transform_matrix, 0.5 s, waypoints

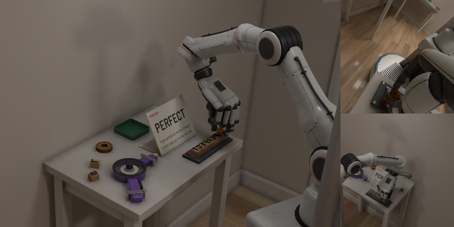R 597 -16 51, 0 1 -100, -92 -38 0, 14, tips 21 41 176, 23 89 178, 10 64 99, -14 59 88, -31 57 80. Camera -776 1040 993, 76 -47 -46, -50 -87 6
matrix: 0.383 -0.924 0.001 0.597 -0.924 -0.383 0.008 -0.016 -0.007 -0.004 -1.000 0.051; gripper: 0.014; thumb: 0.021 0.041 0.176; index: 0.023 0.089 0.178; middle: 0.010 0.064 0.099; ring: -0.014 0.059 0.088; little: -0.031 0.057 0.080

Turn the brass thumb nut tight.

matrix: 0.382 -0.924 0.002 0.597 -0.924 -0.382 0.008 -0.016 -0.007 -0.005 -1.000 0.051; gripper: 0.001; thumb: 0.003 0.051 0.176; index: 0.040 0.079 0.177; middle: 0.010 0.064 0.098; ring: -0.014 0.059 0.087; little: -0.030 0.057 0.080
